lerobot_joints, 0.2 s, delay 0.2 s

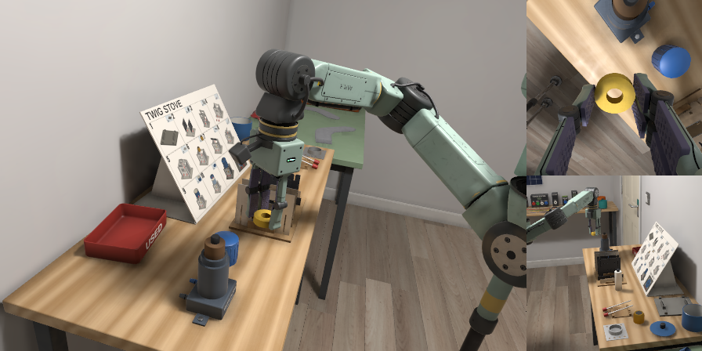R joints 70 115 -74 102 -63 99 6, 668 -98 178, 1 0 -100, 53 -85 1, 41. Torso joints 590. Camera 752 477 514, -11 -90 -41, -99 8 10
{"j1.pos": 69.7, "j2.pos": 114.8, "j3.pos": -73.6, "j4.pos": 102.1, "j5.pos": -62.6, "j6.pos": 98.9, "j7.pos": 6.1, "grip.pos": 34, "t1.pos": 589.8}

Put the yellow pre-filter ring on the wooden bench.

{"j1.pos": 74.2, "j2.pos": 108.4, "j3.pos": -79.5, "j4.pos": 112.9, "j5.pos": -68.9, "j6.pos": 91.9, "j7.pos": 8.6, "grip.pos": 33, "t1.pos": 589.8}
